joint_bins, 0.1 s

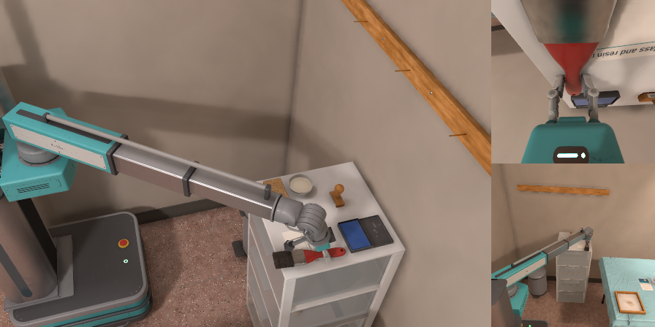R joints 39 228 237 11 -74 -36, 851 -598 229, 34 -3 -94, 9 100 0, 26. Torso joints 577. Camera 393 -1296 1455, 19 66 -73, 96 -27 1

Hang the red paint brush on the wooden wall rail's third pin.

128 128 128 128 128 128 0 134
